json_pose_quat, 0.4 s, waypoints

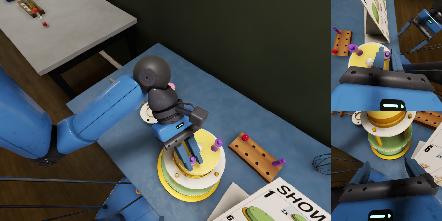R 227 -90 178, 42 57 -71, 81 -59 0, 94. L 316 21 280, 6 -71 -70, -100 -10 1, 19. Base. Camera 224 -34 669, 23 46 -86, 88 -48 -2
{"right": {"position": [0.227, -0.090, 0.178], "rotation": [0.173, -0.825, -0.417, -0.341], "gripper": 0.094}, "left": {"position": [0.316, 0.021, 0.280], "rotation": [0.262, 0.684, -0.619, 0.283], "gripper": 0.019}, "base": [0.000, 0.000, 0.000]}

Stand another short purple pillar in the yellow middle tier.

{"right": {"position": [0.228, -0.090, 0.178], "rotation": [0.171, -0.827, -0.413, -0.342]}, "left": {"position": [0.316, 0.021, 0.269], "rotation": [0.259, 0.686, -0.620, 0.280], "gripper": 0.000}, "base": [-0.001, 0.001, 0.000]}
